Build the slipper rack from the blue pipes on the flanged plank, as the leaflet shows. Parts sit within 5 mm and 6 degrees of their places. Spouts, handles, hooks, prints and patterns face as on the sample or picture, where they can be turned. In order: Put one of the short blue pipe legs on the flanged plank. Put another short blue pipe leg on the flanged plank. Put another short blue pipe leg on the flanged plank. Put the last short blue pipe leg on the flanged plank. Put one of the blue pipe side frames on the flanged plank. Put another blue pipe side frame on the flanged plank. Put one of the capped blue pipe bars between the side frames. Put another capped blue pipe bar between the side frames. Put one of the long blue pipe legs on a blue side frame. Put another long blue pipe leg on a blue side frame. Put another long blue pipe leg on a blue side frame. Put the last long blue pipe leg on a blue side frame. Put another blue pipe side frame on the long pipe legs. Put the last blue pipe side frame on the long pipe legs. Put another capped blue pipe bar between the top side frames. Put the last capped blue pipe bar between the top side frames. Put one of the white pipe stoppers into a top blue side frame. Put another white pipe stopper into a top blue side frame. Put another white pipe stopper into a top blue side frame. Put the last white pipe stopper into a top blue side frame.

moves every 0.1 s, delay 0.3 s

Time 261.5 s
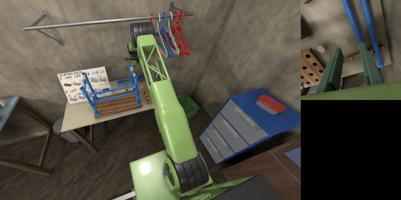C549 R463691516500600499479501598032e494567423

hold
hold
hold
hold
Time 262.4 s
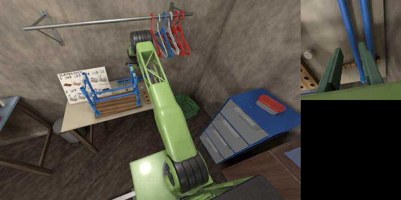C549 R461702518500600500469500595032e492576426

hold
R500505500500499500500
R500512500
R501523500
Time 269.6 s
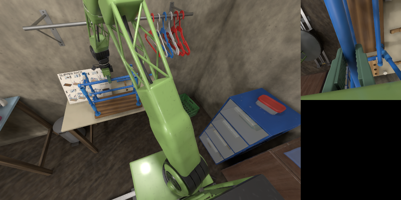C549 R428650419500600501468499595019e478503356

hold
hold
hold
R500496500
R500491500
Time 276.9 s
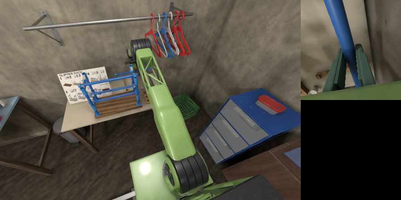C549 R457703529499600504468496595019e491586430

R494463465502500500500
R491468459502500500500
R489471458502500501500
R487471458502500501500
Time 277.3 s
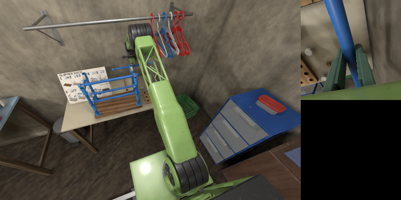C549 R456683521497600509469491594019e491563420

R485470459502500501500
R482469461502500500500
R480469463502500500500
R478468464502500501500
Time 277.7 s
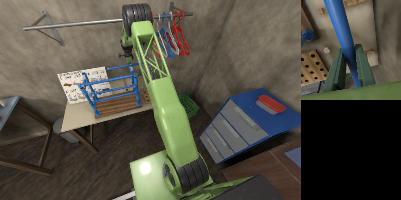C549 R451669503496599513469487594019e490542406

R478468464502500501500
R477469464502500501500
R476471464502500501500
R476474462502500501500
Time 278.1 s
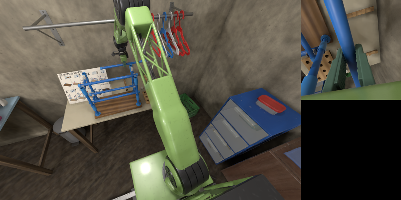C549 R443656486495598517469483593019e487526391

R476478459502500501500
R476485457502500501500
R477492456
R479501458501499500500
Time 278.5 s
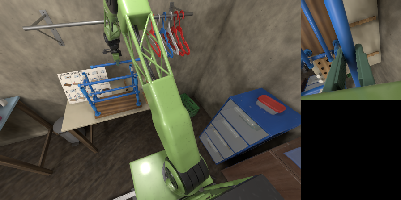C549 R433643470493598520470479593019e484514376

R483507464502499500500
R489509477
R494510489500500501500
R498507496
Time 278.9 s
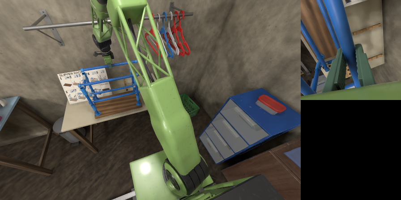C549 R423640451493597523469476592019e480506363

hold
hold
hold
R500504501
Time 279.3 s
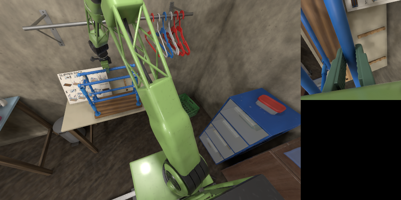C549 R420643445492597524469475592019e477505360

R500508501
R500512501500501500500
R500511500
R500510500
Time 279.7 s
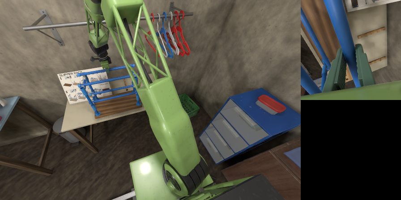C549 R420644445492597524469475592019e477506361

R500509500
hold
hold
hold
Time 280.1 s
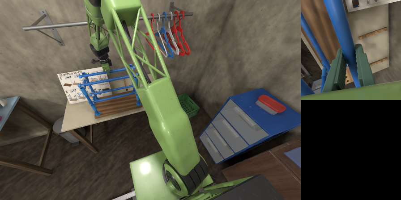C549 R420648445491597524470475592019e476508363

R500502500500500501513
hold
hold
hold
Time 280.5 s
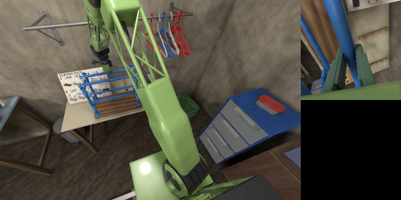C549 R420650445492597524470474592019e475508363

R500498500
R500493501500500499500
R501486501
R506476501500501499500
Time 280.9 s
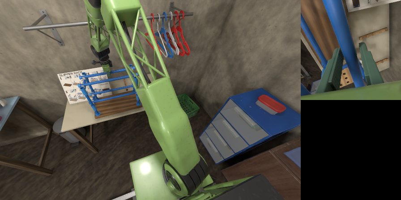C549 R420650445491597524470474592032e475508363

R513469501500502500516
R525473502499502500500
R538482505499502499500
R548494507499503499500
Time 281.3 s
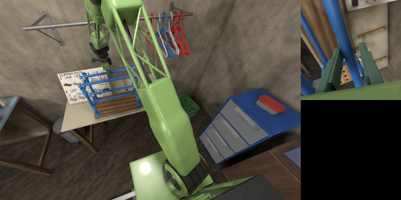C549 R421644445493597524470475592032e478506361

R552500506498503500500
R554502506498504499500
R555500505498504499500
R552497505498504499500
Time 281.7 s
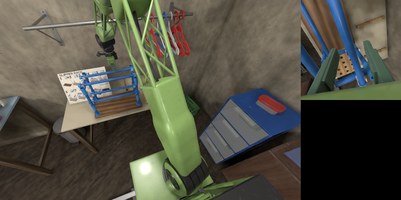C549 R436636447494597524473476593048e488500358

R549495510498505499500
R542498522497506499500
R536501534496506499500
R528505544496507499500
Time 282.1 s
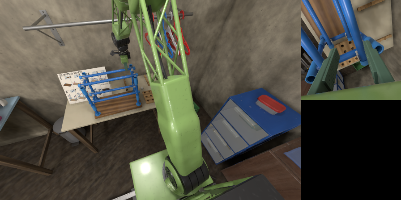C549 R459636450496598521478479595048e500496360

R521507548497507500500
R515516547497507500500
R513527542497507499500
R510539533497507499500
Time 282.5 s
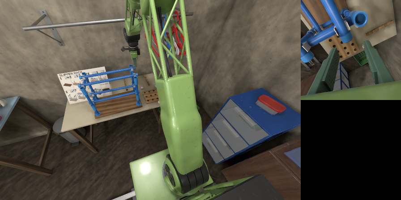C549 R475636463498599516487484598048e507500369

R507546523497507500500
R504551513498506500500
R502554506498505500500
R501554501498505500500
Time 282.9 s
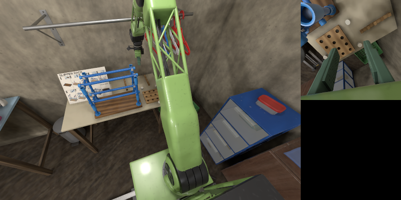C549 R481647481500599511498489599048e508513386

R500555500498505500500
R500554499498505501500
R500555499498505501500
R500555499498505500500
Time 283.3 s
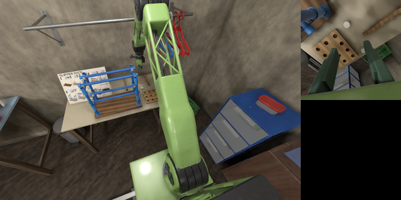C549 R482670485501600507506493600048e505527400

R499554499498505500500
R500550499498504501500
R501544499498504501500
R500531500499503500500
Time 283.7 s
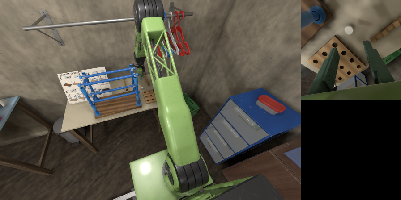C549 R482694484501600503514497599048e503542411

R499518500
R500508499500501500500
R500502500
hold
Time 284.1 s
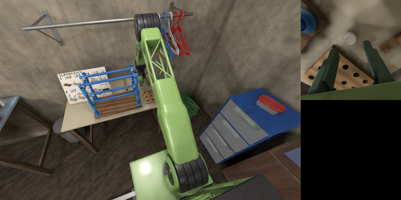C549 R482713484500600500520500598048e501556419

hold
R500506500
R500512500
R500521500
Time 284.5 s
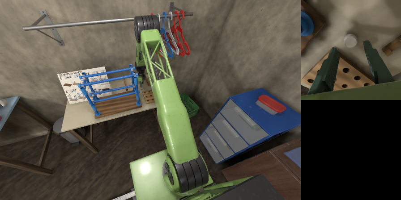C549 R482715484500600500521500598048e500557420

R500526500500499500500
R500524500
R500516500
R501507499500500501500
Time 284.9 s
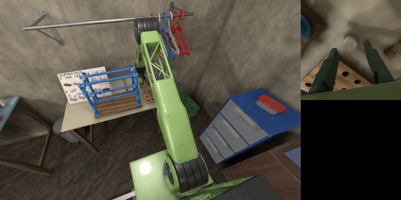C549 R482719484500600500521500598048e500561422

hold
hold
R499500500500500500460
R499501500500500500460
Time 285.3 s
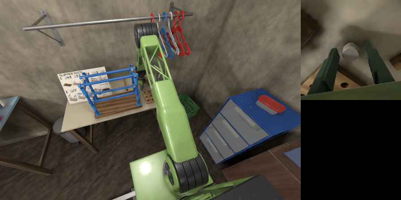C549 R482727484500600500520500598048e500566424

R500500500500500500460
R500500500500500500467
R500500500
hold
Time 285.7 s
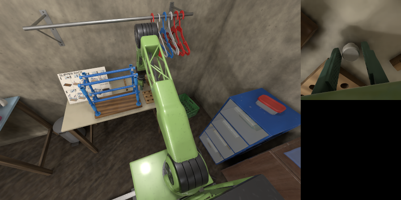C549 R482727484500600500520500598033e499566424

hold
hold
hold
R500499500
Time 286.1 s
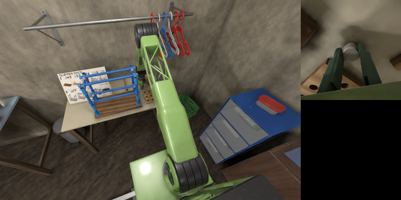C549 R482727484500600500520500598028e499566424

R500498500
R500494500
R500488500
R500479500
R500472500
R500462500
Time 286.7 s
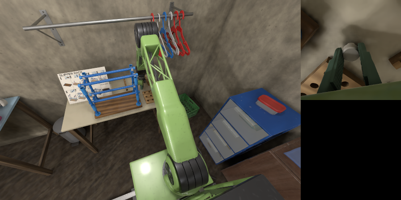C549 R482725484500600500520500598028e500565424

R500454500
R500449500
R500448500
R500447500
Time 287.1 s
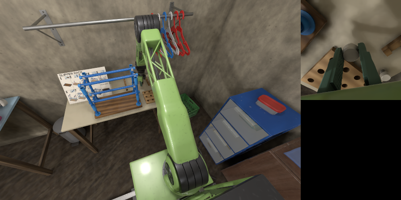C549 R482711484499600500520500598028e501556419

R500447499
R500448497
R500448495
R500448491
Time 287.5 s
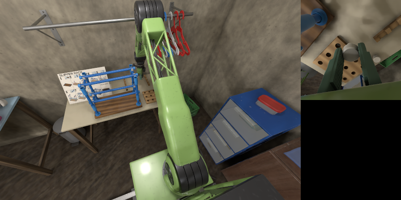C549 R482688484499600500520500598028e503541410

R500449486
R500452479
R501456473
R501462465499499500500
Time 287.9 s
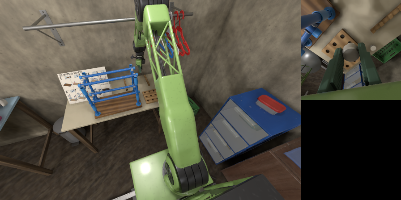C549 R482666481499600500520500598028e506527399

R499466460
R497470457
R495473455
R492476454500499499500
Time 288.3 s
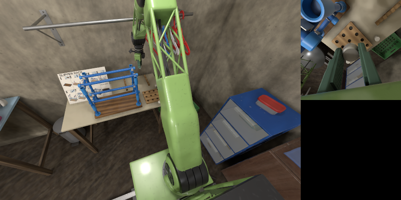C549 R482647468499600500519500598028e509512385

R489479453
R485482452499499500500
R482485453
R476487455499499500500
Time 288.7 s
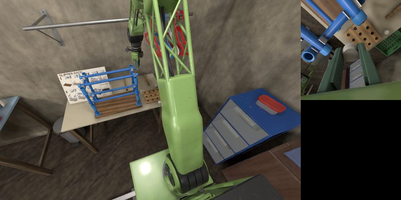C549 R480636448500600501518499598028e510498367

R470490458
R464494463499499500500
R459497469500498500500
R454501475
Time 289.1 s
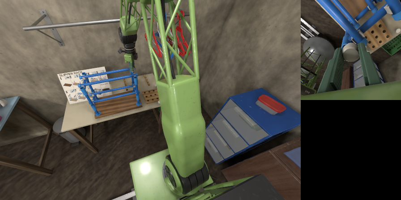C549 R471629428500600500517500599028e508490352

R452504480499499501500
R455506485499498501500
R461507487
R473508491
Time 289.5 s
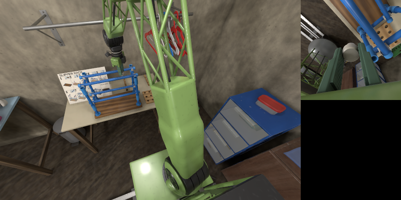C549 R453629415501600500515500599028e500487343

R486508495
R495505499
hold
R500500500
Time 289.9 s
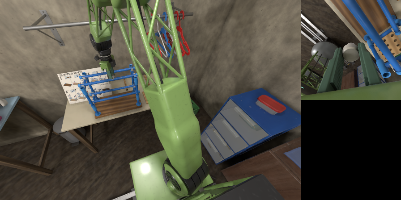C549 R438632410500600500513500599028e491490342

hold
B500501500
B500504498
B500509495
B500515492
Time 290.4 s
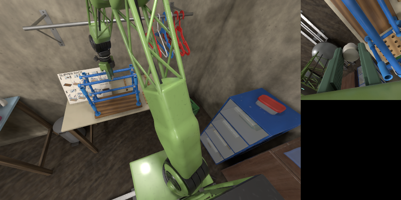C549 R437633410500600500513500599028e489491343

B500522488
B500529485
B500535482
B500540479
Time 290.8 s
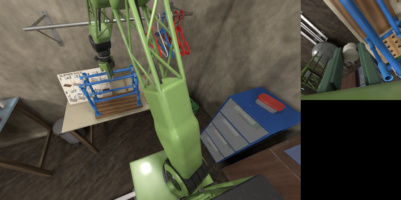C549 R437633410500600500513500599028e490491343

B499545475
B497550473
B496555471
B495559469
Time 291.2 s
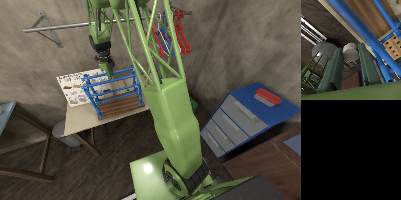C549 R437633410500600500513500599028e491491343

B493563467
B491565465
B489567464
B487569463
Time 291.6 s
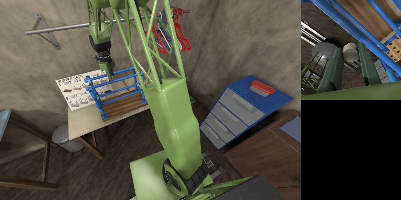C549 R437633410500600499513501599028e491491344

B484570463
B482570463
B481568463
B479567463
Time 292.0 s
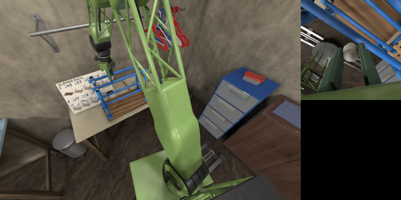C549 R437633410500600500513501599028e492491344

B478565464
B477562466
B476558467
B476554469
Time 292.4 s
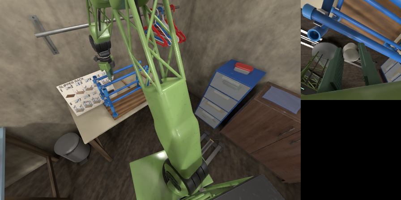C549 R437633410500600500513501599028e491491345

B477550471
B478546473
B479541475
B480535478
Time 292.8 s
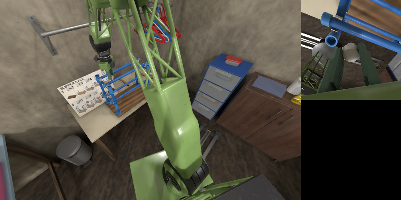C549 R437633410500600500513500599028e491491344

B483530481
B486525485
B488519488
B491513491
